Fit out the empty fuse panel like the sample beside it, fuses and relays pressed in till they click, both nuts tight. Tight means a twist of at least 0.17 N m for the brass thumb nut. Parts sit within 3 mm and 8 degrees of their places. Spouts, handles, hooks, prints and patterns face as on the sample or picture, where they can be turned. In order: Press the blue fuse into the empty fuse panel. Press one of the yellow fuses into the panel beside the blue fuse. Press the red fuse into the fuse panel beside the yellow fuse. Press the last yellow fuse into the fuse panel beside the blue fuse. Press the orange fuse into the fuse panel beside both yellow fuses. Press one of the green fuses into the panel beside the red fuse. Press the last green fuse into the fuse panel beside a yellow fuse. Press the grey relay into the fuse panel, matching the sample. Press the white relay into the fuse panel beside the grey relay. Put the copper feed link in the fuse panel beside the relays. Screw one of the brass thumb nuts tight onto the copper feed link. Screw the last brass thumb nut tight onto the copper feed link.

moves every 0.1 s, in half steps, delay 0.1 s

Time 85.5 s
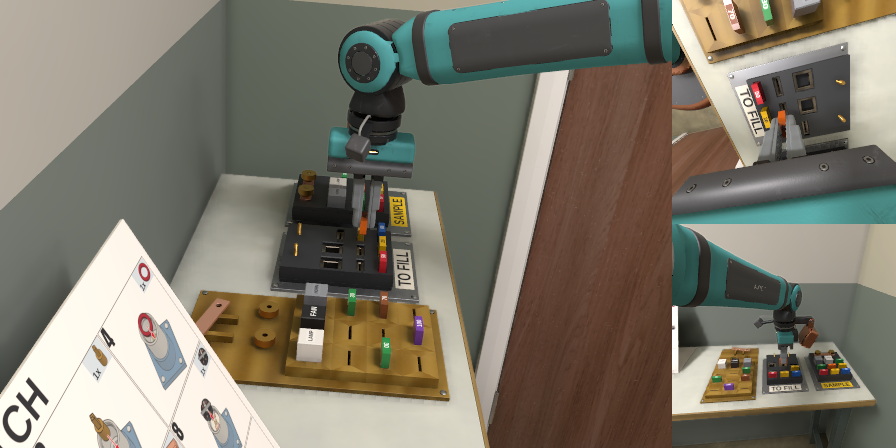C527 R517612467500600500400500505008

R502504500
hold
hold
hold
R500510498
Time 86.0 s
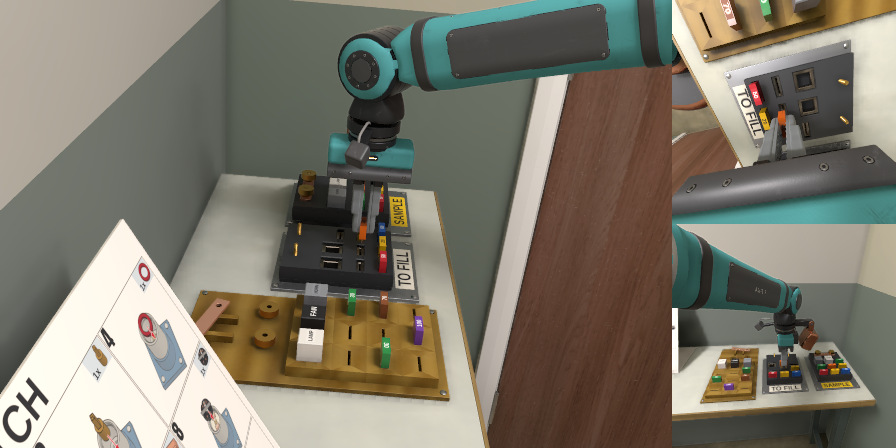C527 R517613468500600500400500505008

R500522498
R500528498
R502528498
R504524498
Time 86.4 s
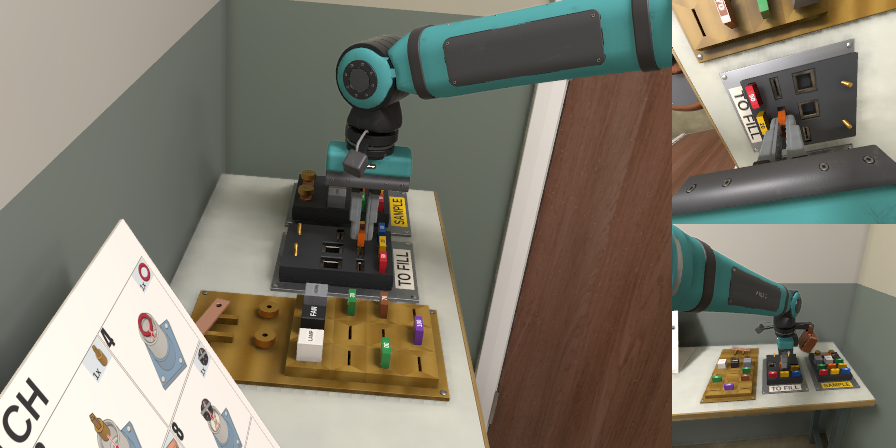C527 R517617468500600500400500505008

R504522500
R502522500
R502522500
R502526500
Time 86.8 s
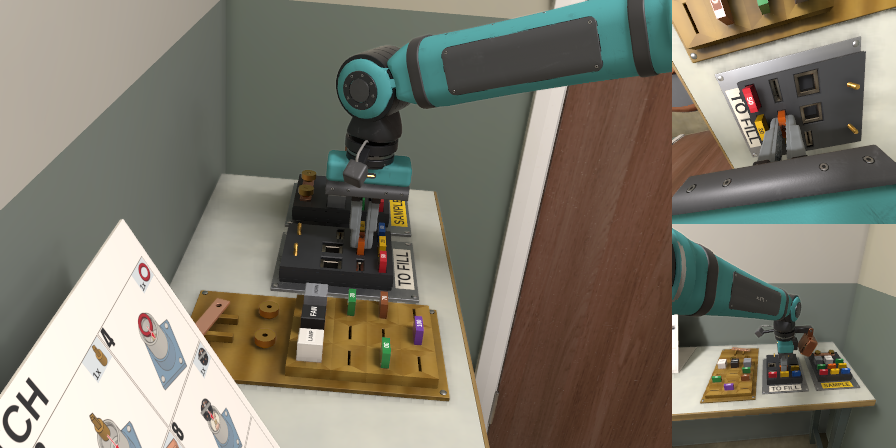C527 R517620468500600500400500505008

R502526498
hold
hold
hold
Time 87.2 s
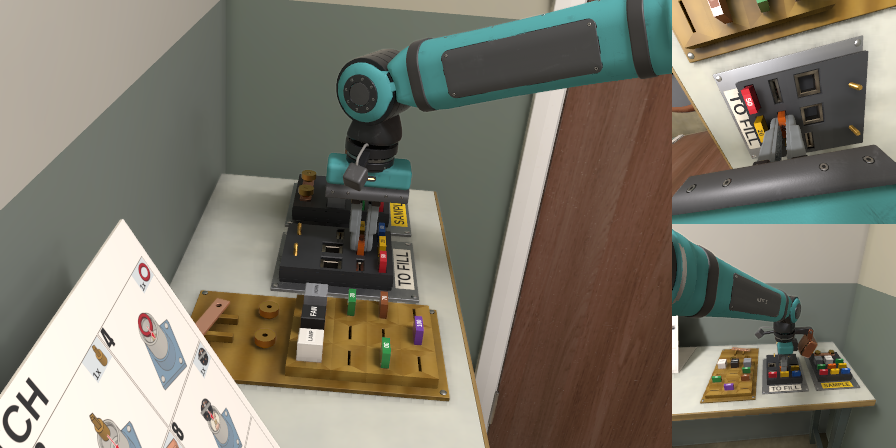C527 R517621468500600500400500505008

R502512498
R502502498500500500510
R502498498
R502494500
hold
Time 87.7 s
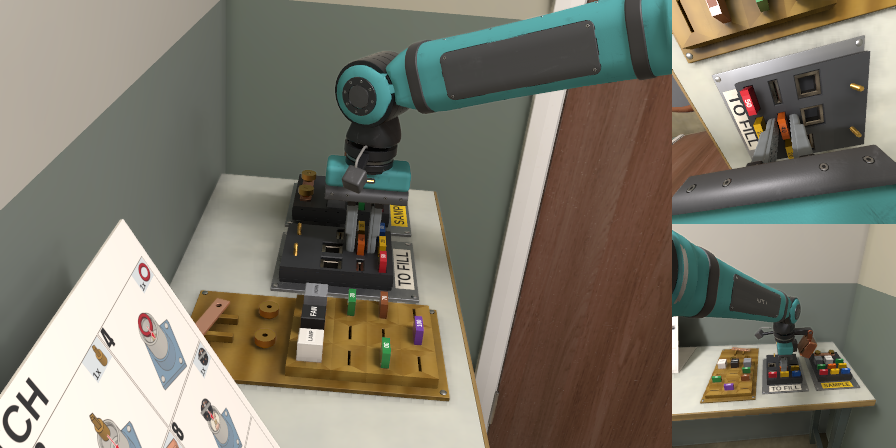C527 R517621467500600500400500505018

R502492500
R502478498
R502464496
R501454488
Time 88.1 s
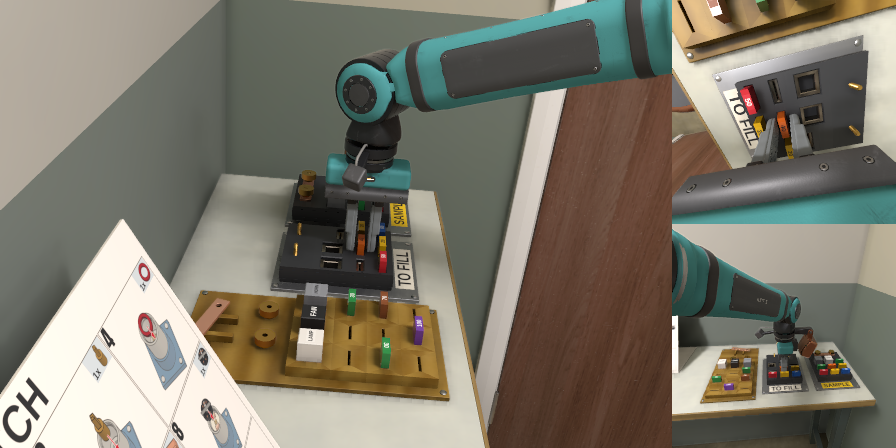C527 R517620468500600500400500505018

R501454474
R495466446
R492480418
R489492392
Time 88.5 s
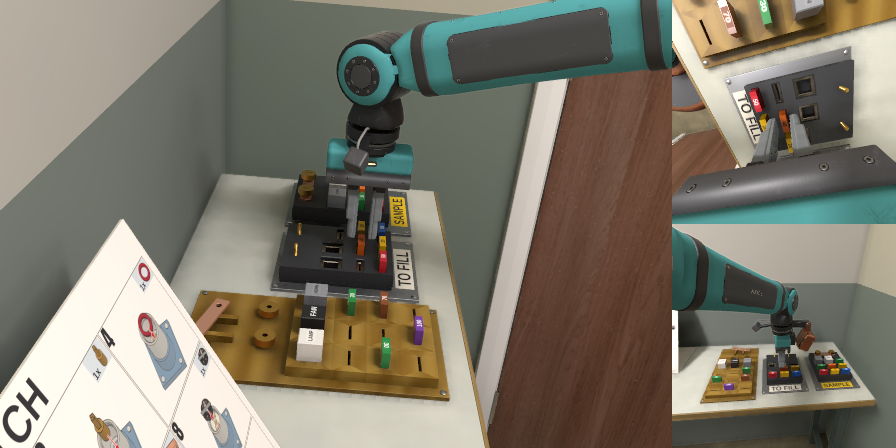C527 R517614464500600501400500505018

R488496380
R488496378
R490498384498500500500
R491498406
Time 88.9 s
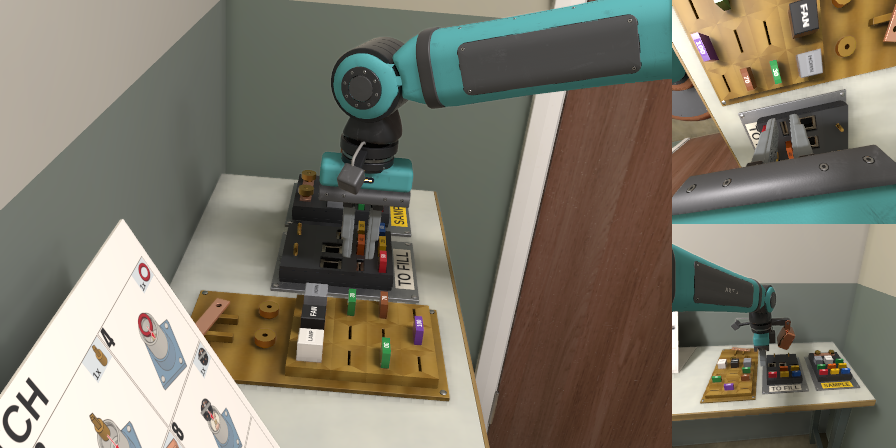C527 R515613447500600501400500505018

R495498432
R498498462
hold
hold
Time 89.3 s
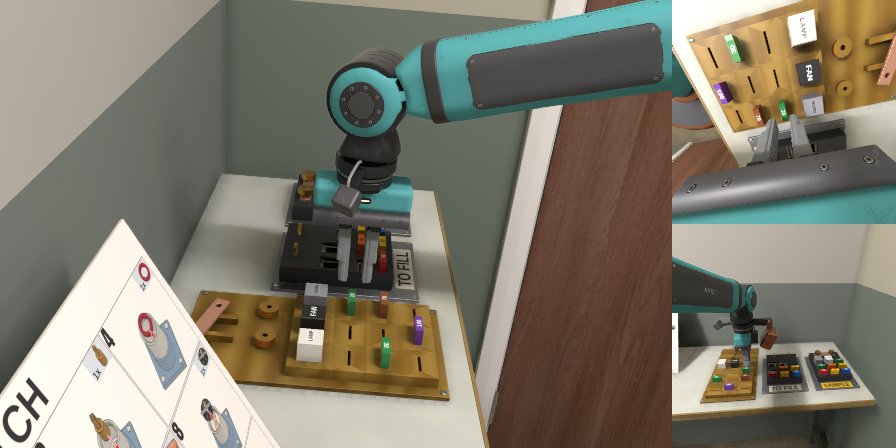C527 R513613434500600501400500505018

hold
hold
R500512500
R500528500
R500540500
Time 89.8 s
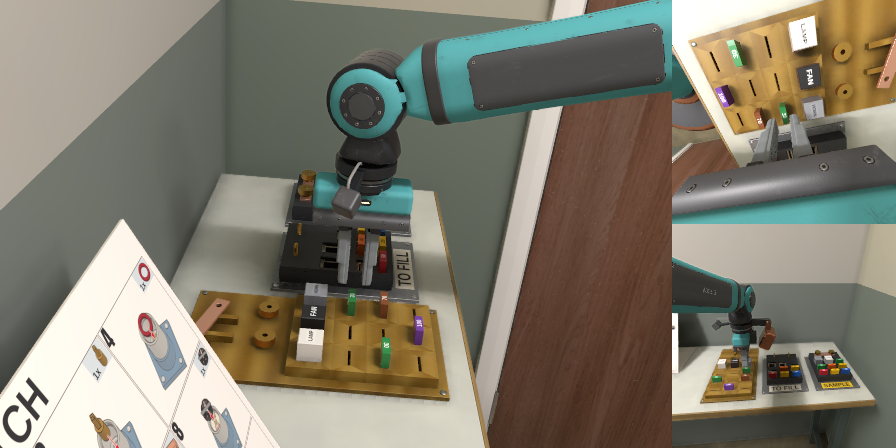C527 R513613433500600500400500505018

R502542500
R502532500
R502524498
hold
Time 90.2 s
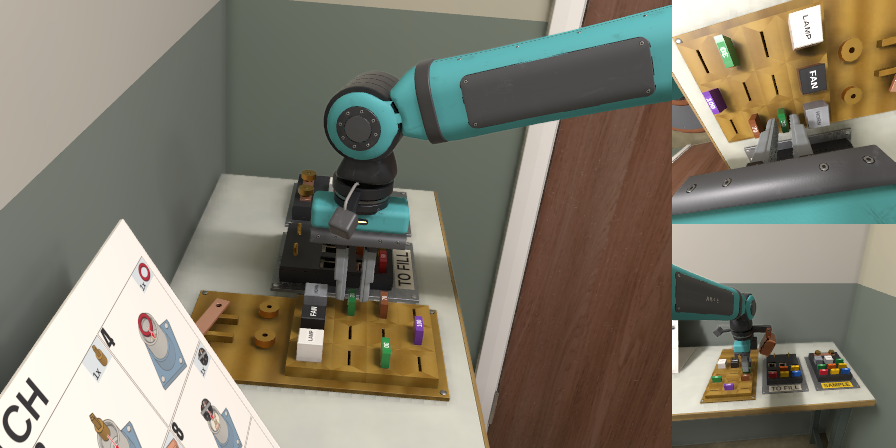C527 R513620433500600500400500505018

hold
hold
R502498500500500500482
hold
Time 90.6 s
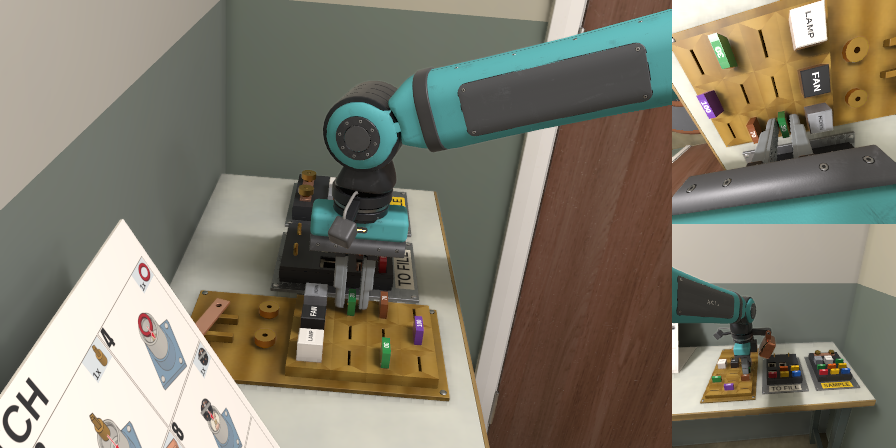C527 R513622433500600500400500505018

hold
hold
R502496500
R502482500
R502462502
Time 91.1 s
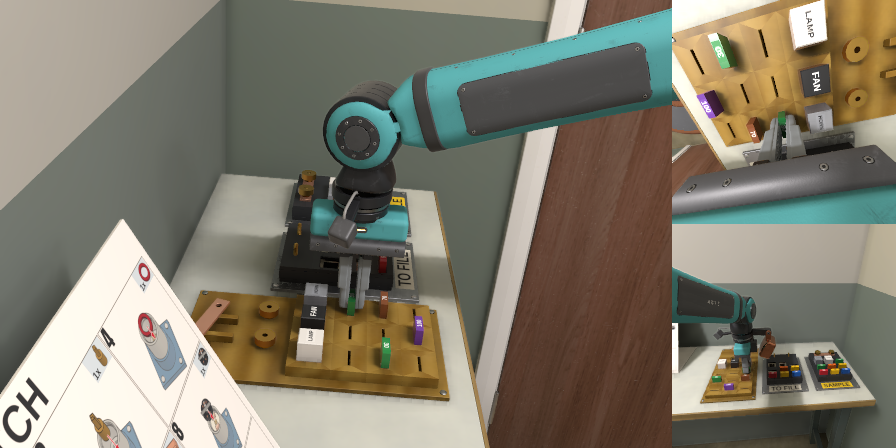C527 R513622433500600500400500505008

R502438506
R505422518
R508432542
R513450569
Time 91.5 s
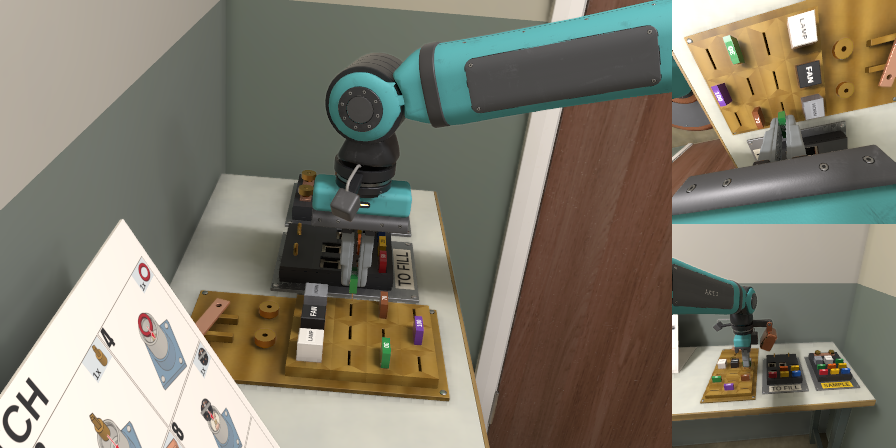C527 R513612435500600500400500505008

R516474593
R519490605
R517504595
R514516575
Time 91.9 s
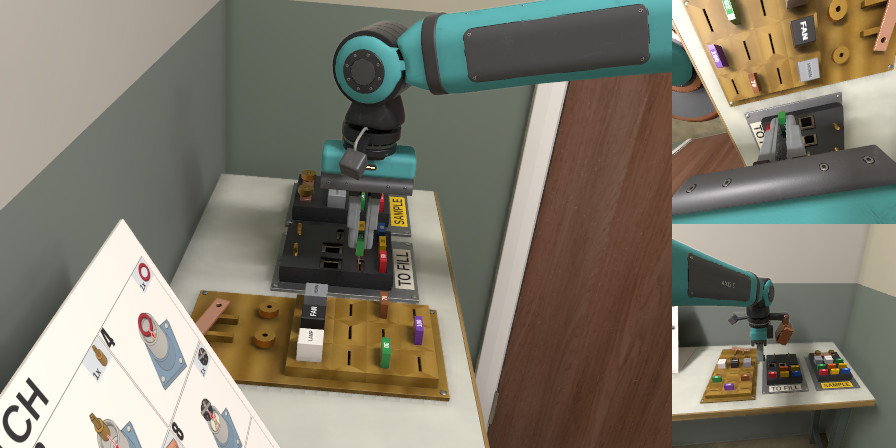C527 R515608449500600499400500505008

R510526546
R507530522
R504522506
hold
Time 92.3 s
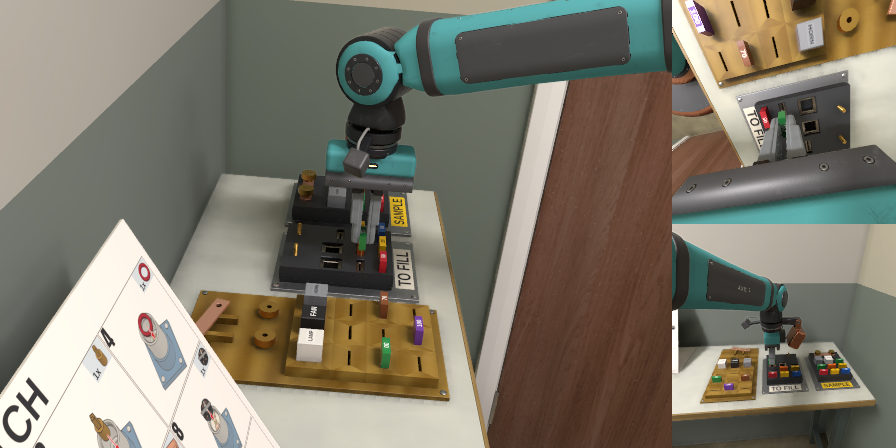C527 R517612457500600500400500505008

hold
hold
R502510500
R502522498
R502530498
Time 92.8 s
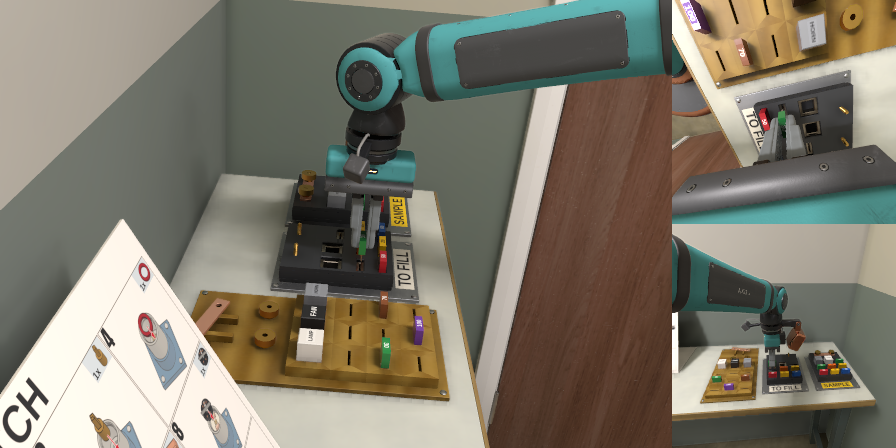C527 R517614457500600500400500505008

R502530498
R502526498
R502522500
R502522500
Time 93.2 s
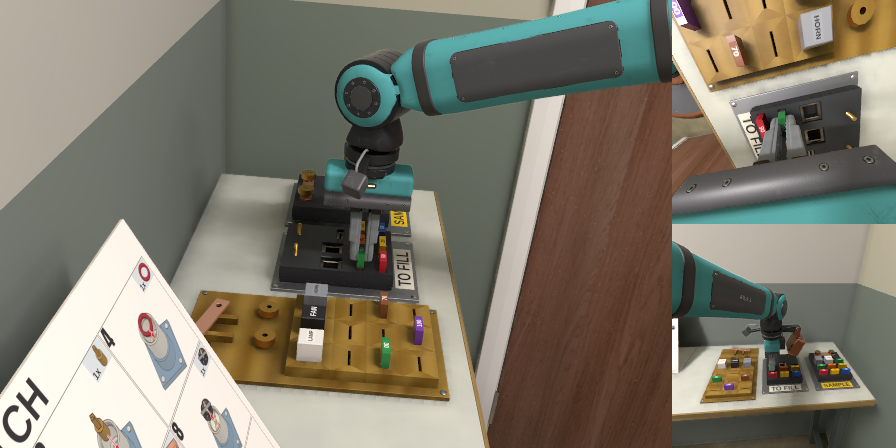C527 R517619457500600500400500505008

R502522500
R502526500
R502528498
hold
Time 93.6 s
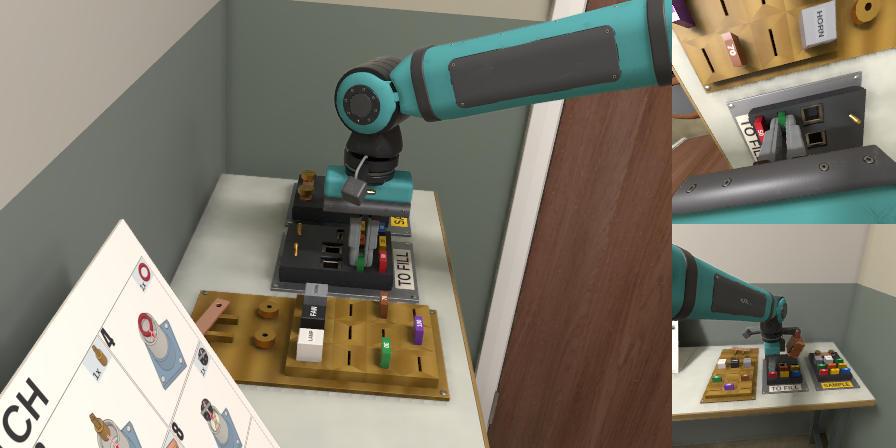C527 R517621457500600500400500505008

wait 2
R502512498
R502502498500500500510
R502500498
R502498500
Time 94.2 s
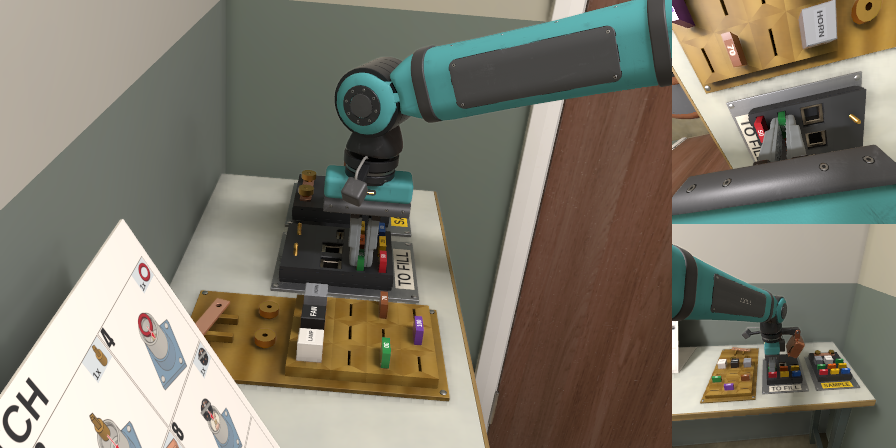C527 R517621457500600500400500505011

hold
R502492500
R502478498
R502462496
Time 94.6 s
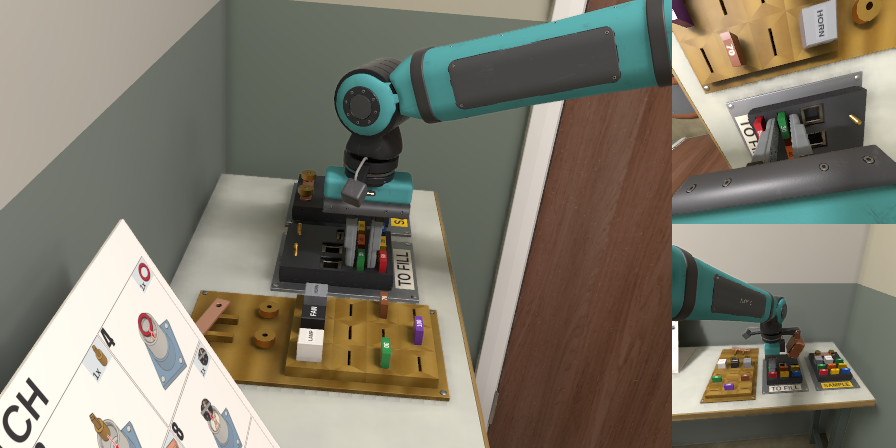C527 R517621457500600500400500505018

R503452486
R507454470
R509468438
R514482409
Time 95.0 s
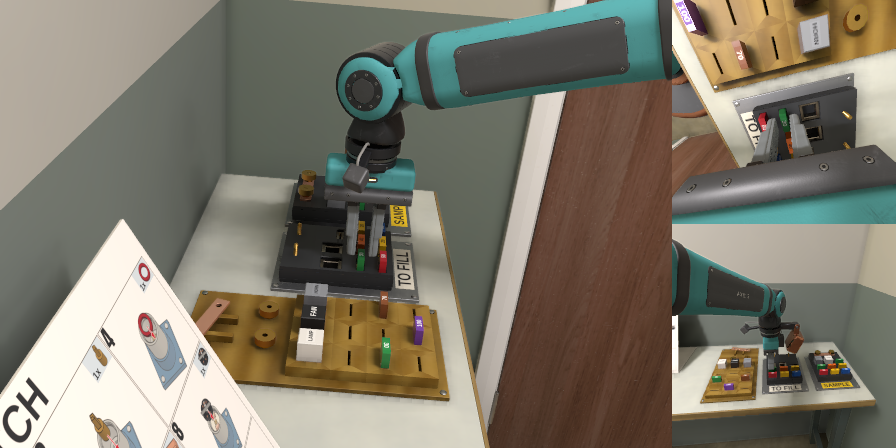C527 R517615455500600500400500505018

R514492383
R516496371
R518498365
R517498363
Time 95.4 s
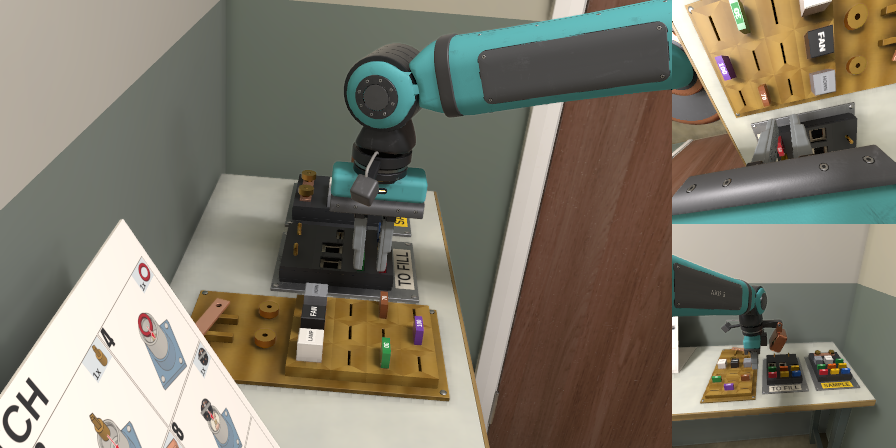C527 R519613439500600501400500505018

R518498367
R516498375
R513498401
R511498429
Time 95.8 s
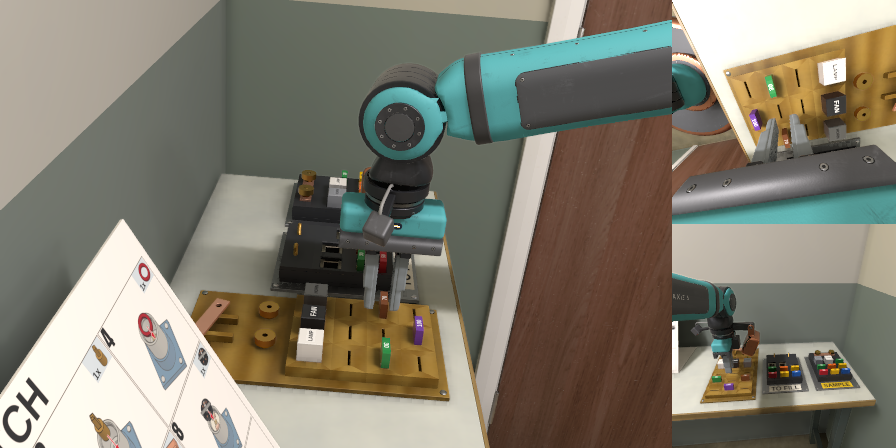C527 R521613418500600501400500505018

R506498460
hold
hold
hold
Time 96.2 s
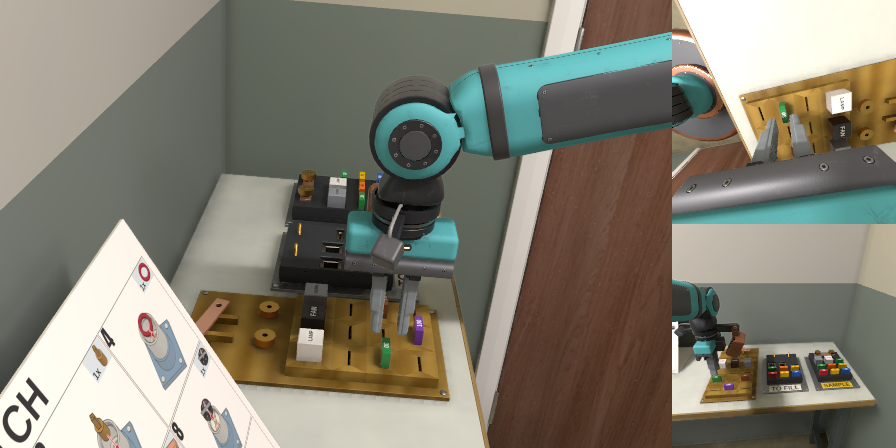C527 R522613409500600501400500505018

hold
R502514500
R502528500
R502542500
R502542500
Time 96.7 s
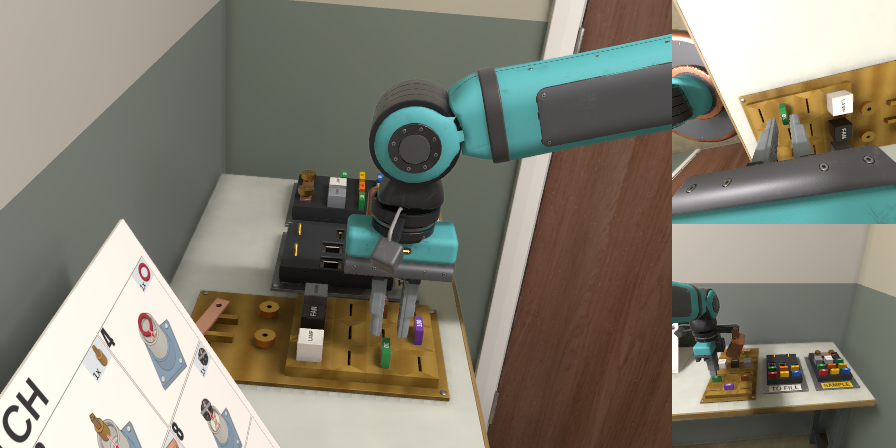C527 R522615409500600500400500505018

R502534500
R502524500
hold
R502506500
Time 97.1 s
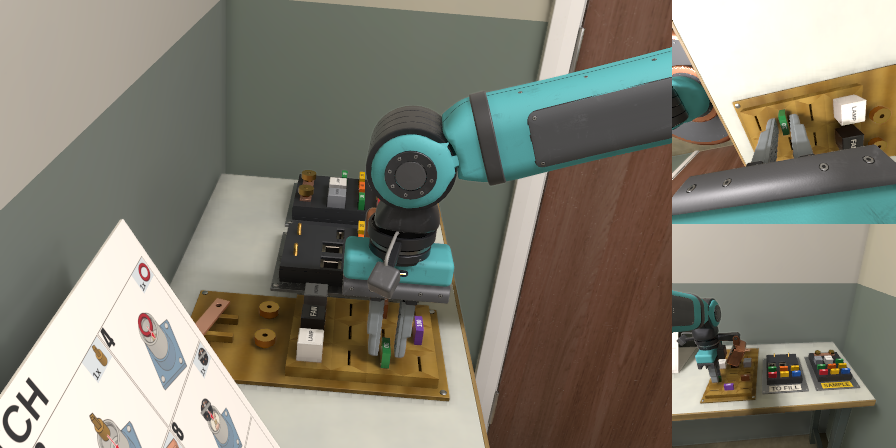C527 R522621409500600500400500505018

hold
R502498500500500500482
hold
hold
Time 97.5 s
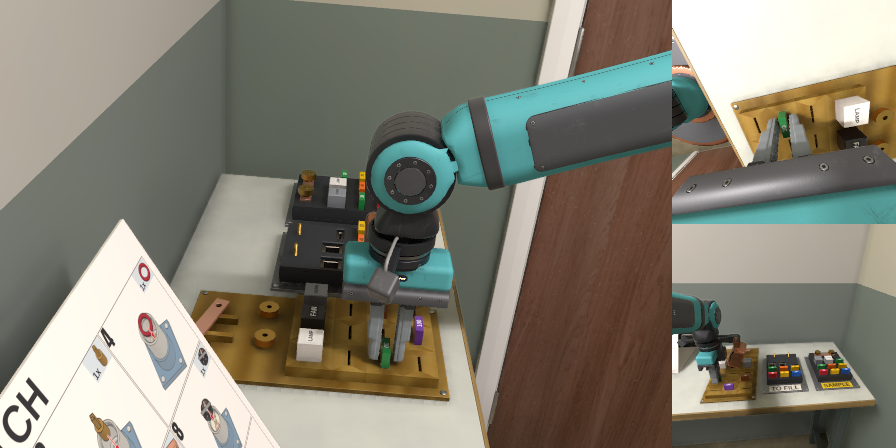C527 R522622409500600500400500505008

hold
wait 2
R502478500
R500456502500498500500
R500430506500492500500
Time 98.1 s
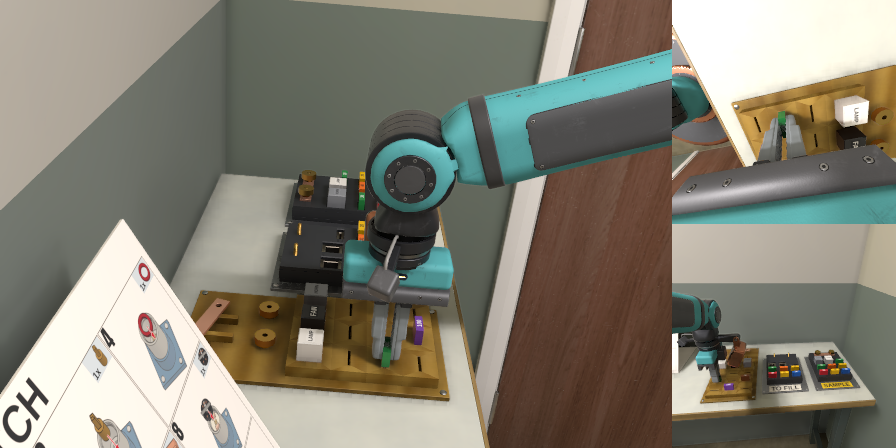C527 R522621409500600500400500505008

R499418514500480500500
R497432530500456500500
R494458546500434500500
R491482566500410500500
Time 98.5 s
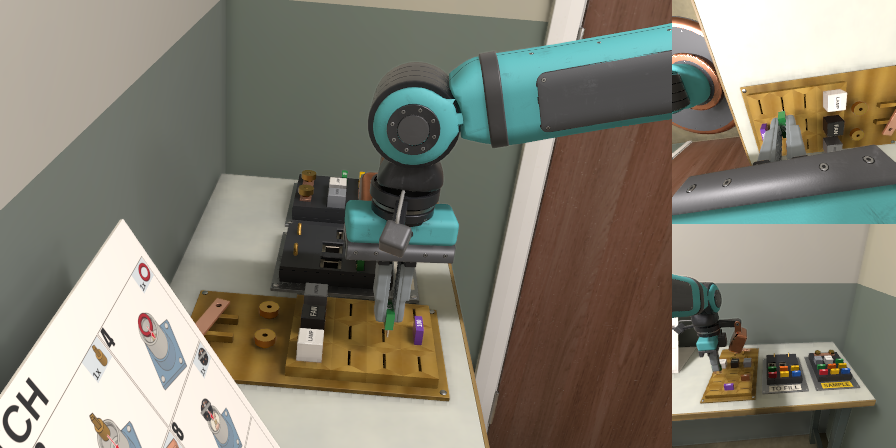C527 R522609412500600500400500491008

R486494581500394500500
R485496591500384500500
R486498595500380500500
R486498597502378501500
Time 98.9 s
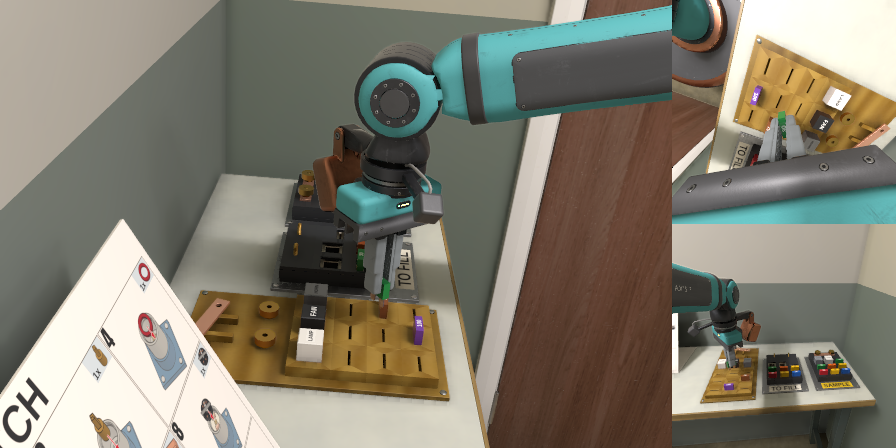C527 R519608424500600500421500438008

R486498597501378501500
R485498597501378502500
R485498596500378500500
R484498595500378500500
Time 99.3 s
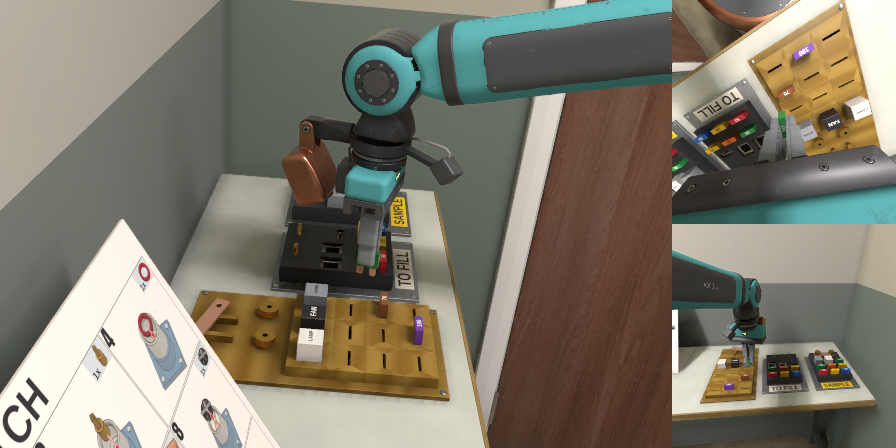C527 R517608440500600500477500403008

R485498595500378500500
R487498596500378500500
R487498595502378500500
R487498596502378501500
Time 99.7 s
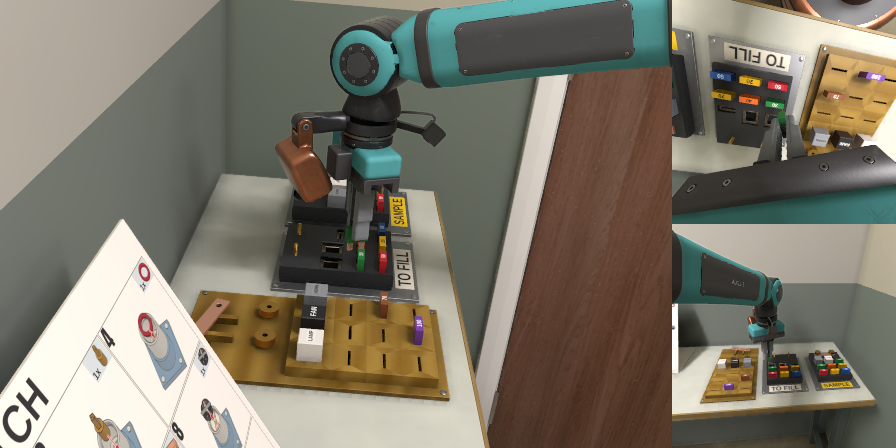C527 R514608455500600499543499410008

R485498596502380501500
R486498591500382500500
R487498581500390500500
R491504563500408500500
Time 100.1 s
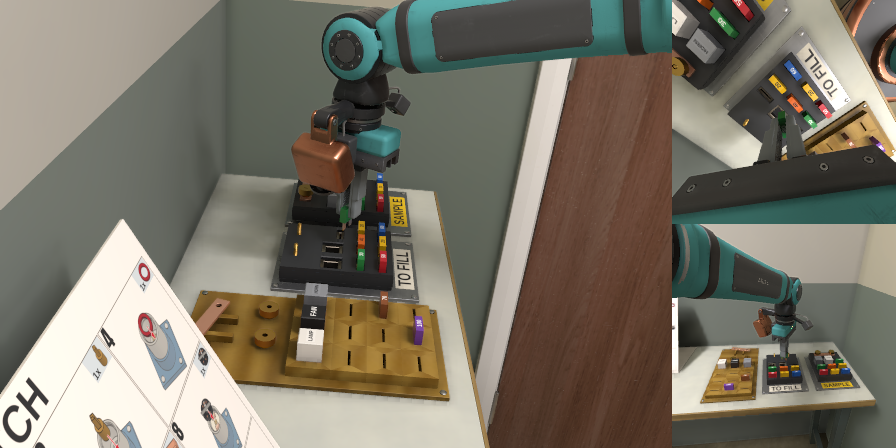C527 R512608470500600499590500456008

R495510547502428499500
R499522527502456500500
R500530514502476500500
R500526504
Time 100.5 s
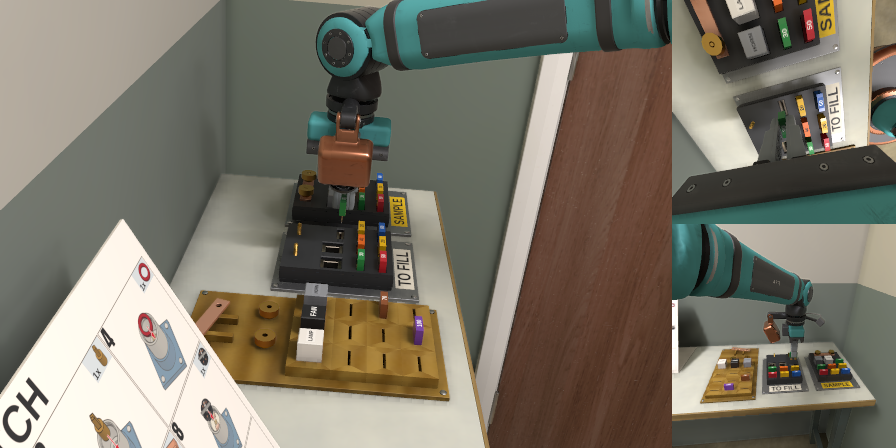C527 R510610478500600500600499493008

hold
hold
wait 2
R502510498
R504522498
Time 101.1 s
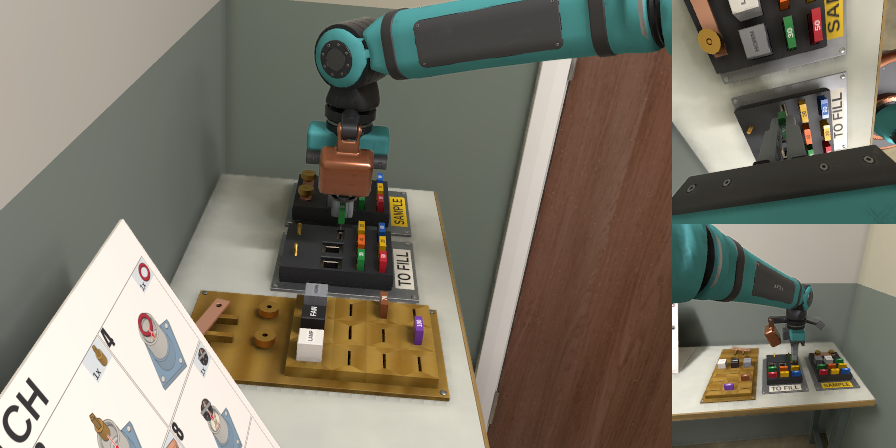C527 R510613478500600500600500496008

R504530498
R502528500
R502524500
R502522500
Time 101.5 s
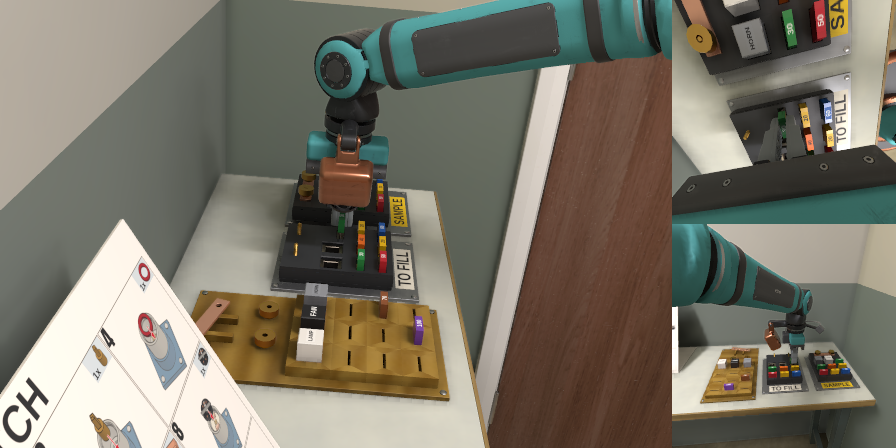C527 R510618478501600500600499495008

R502522498
R502522498
R502526498
R502526498
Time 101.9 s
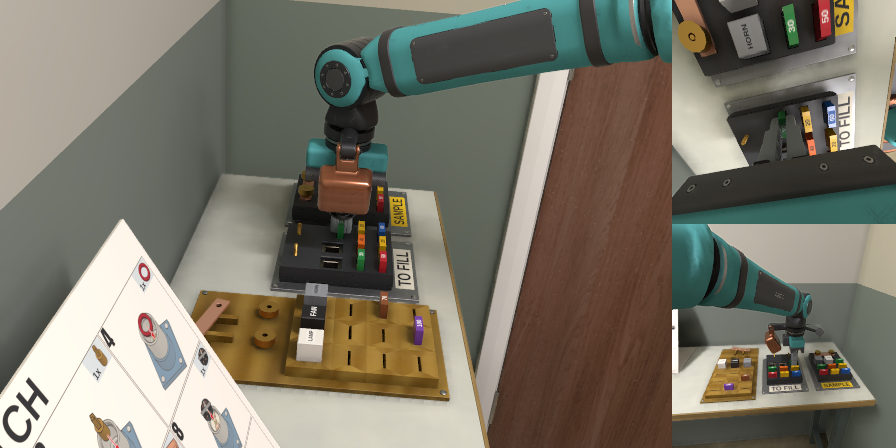C527 R510620478500600500600500495008

hold
hold
hold
hold
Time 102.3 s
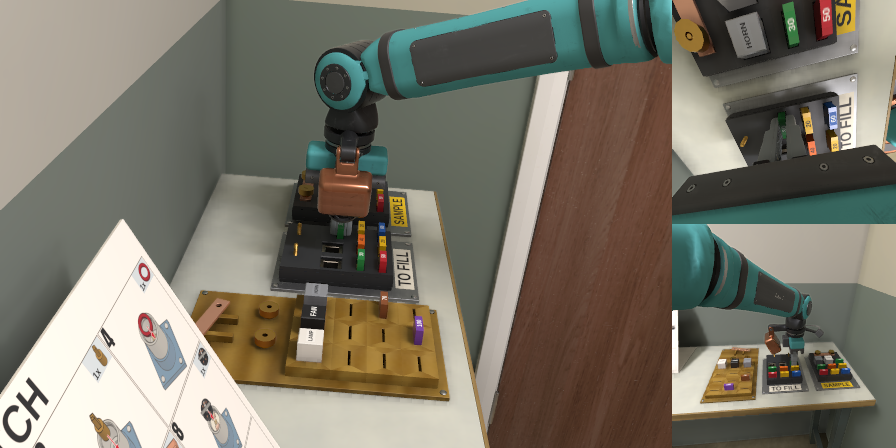C527 R510621478500600500600500495008

R502510498
R502500498498500500510
R502498498
hold
hold
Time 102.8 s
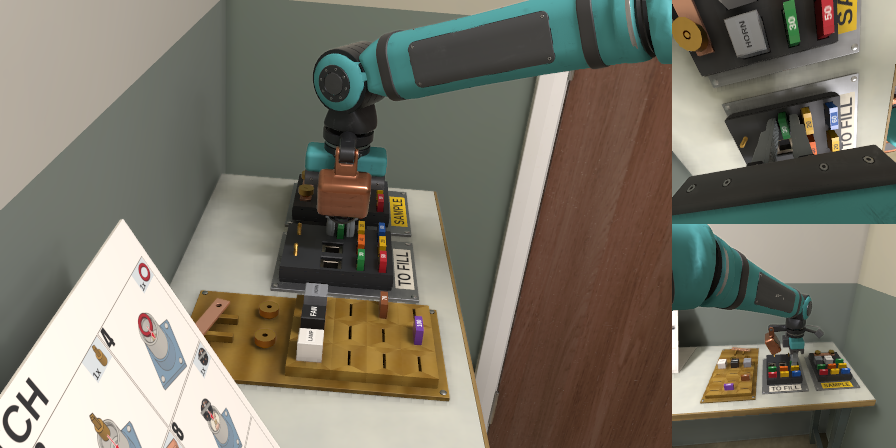C527 R510621478500600500600500495018

R504492500
R504474500
R502454496
R499442478
R494448454500500500520
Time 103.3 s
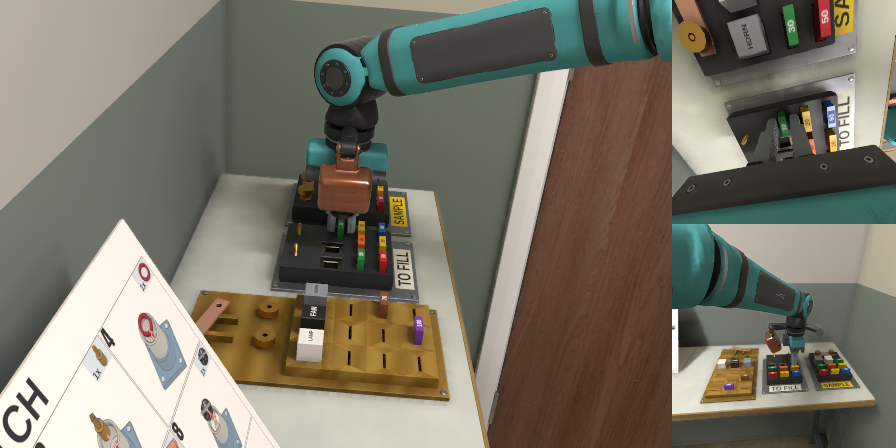C527 R510619478500600499600500495018

R486464419
R481480387
R476492363
R475496353
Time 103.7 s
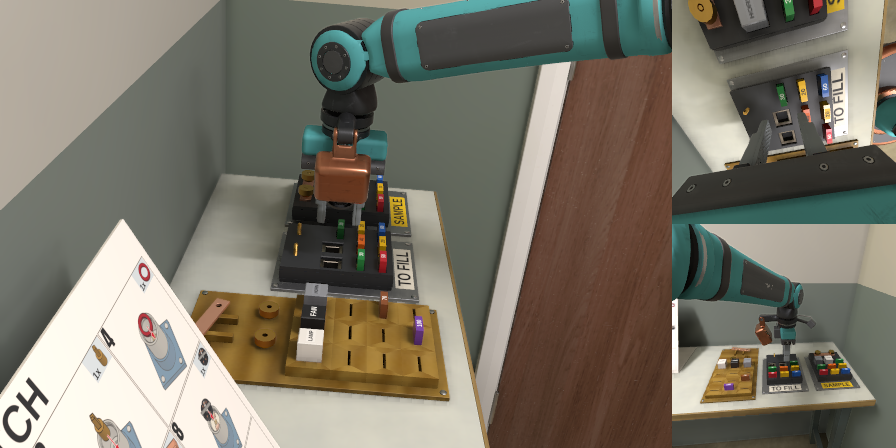C527 R508612468500600500600500495038

R475498351
R477498357
R481498383
R488498412
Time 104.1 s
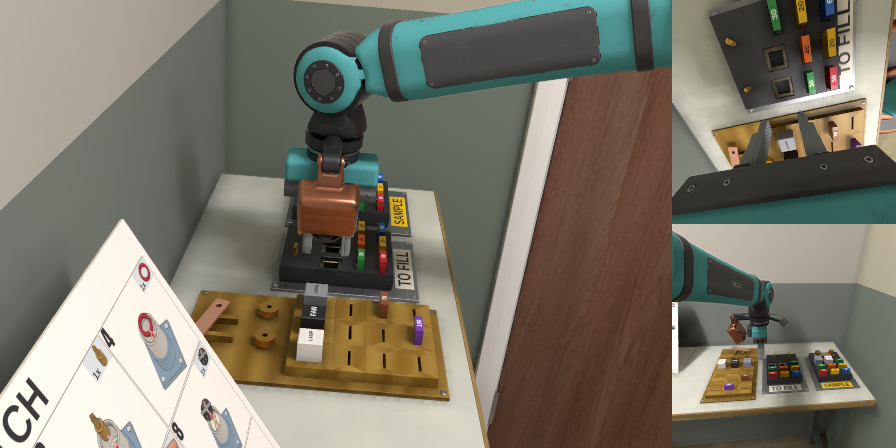C527 R504612445501600500600499495038

R494498450
hold
hold
hold
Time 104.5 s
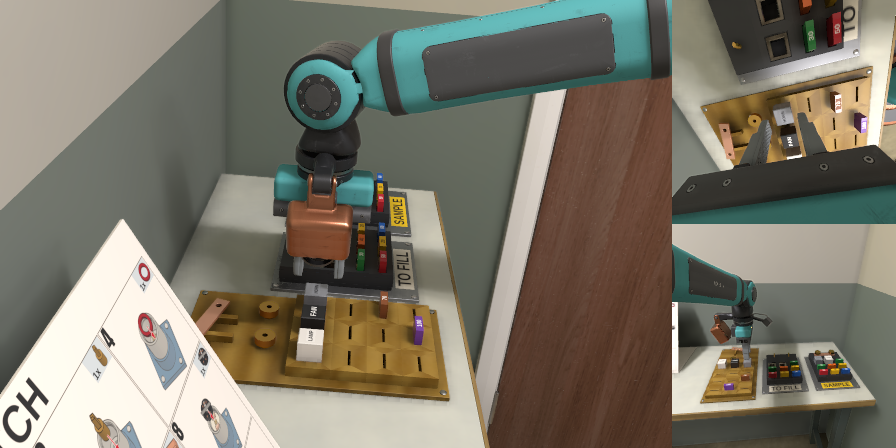C527 R502612434500600500600500495038

hold
R502512498
R502528498
R500540498
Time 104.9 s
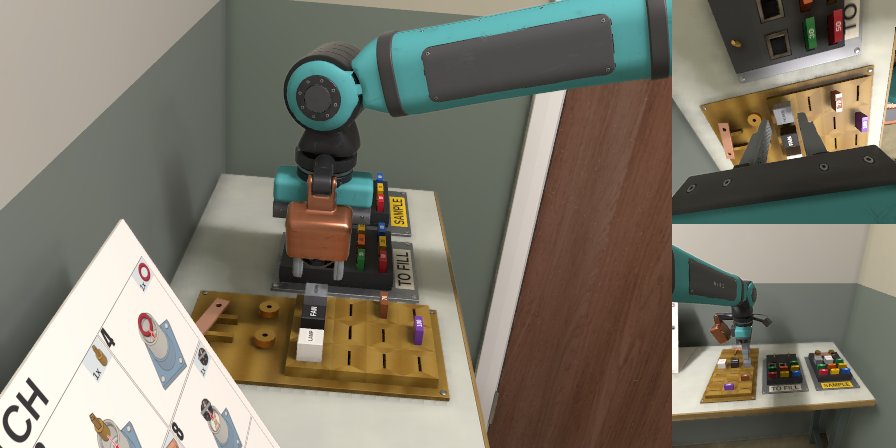C527 R502613434500600499600500495038

R500542498
R502534498
R502524498
hold
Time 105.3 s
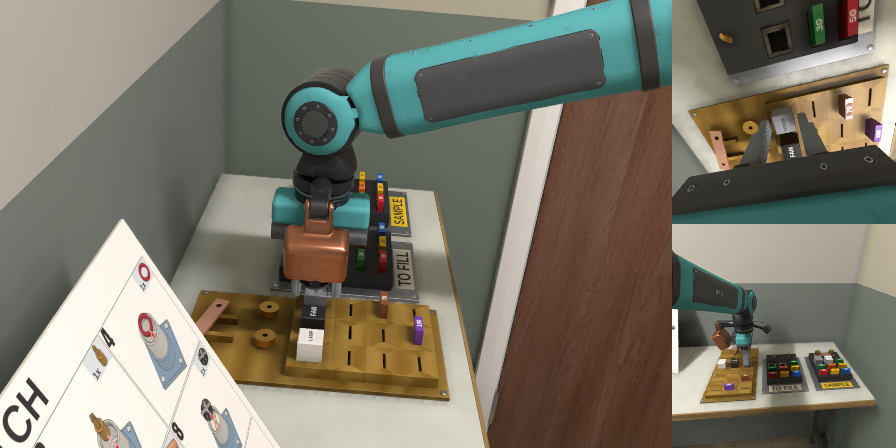C527 R502619434500600499600500495038

hold
hold
R502498500500500500462
hold
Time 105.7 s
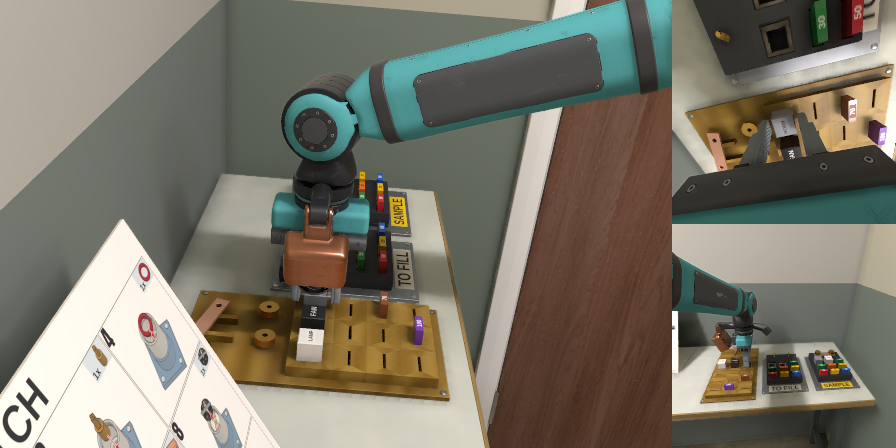C527 R502621434500600499600500495036

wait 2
R504496498
R504482498
R504464500
R502438506
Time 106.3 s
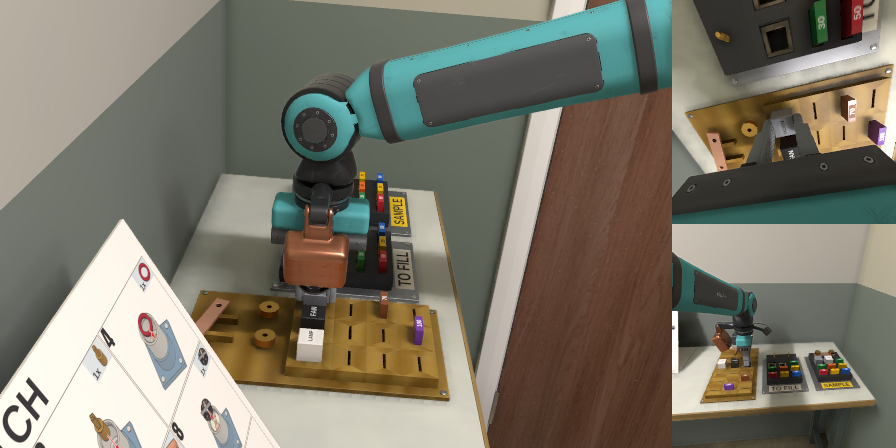C527 R502620434500600499600499495027

R505422518
R510430544
R517452569
R522476595
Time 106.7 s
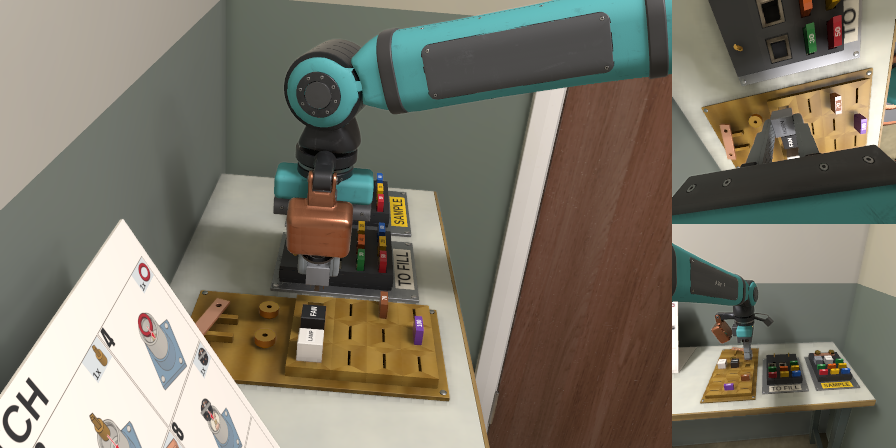C527 R502610436500600499600500495027

R523492605502500500500
R522504595
R517514575
R512524546
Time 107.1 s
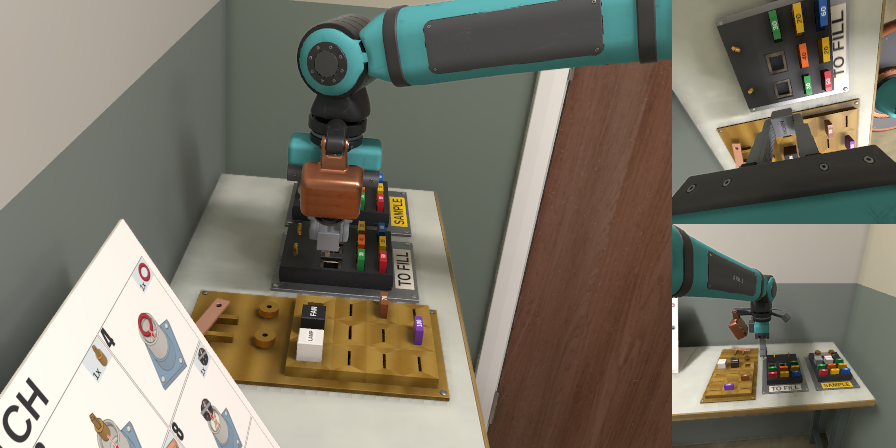C527 R505608452500600499600500496027

R507530522
R504524506
hold
hold
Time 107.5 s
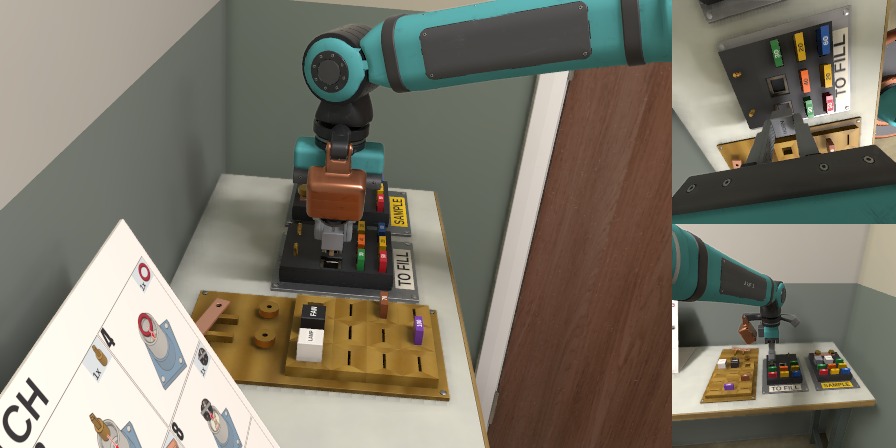C527 R507612457500600500600500496027

hold
hold
R502508500
R502518500
R502526500
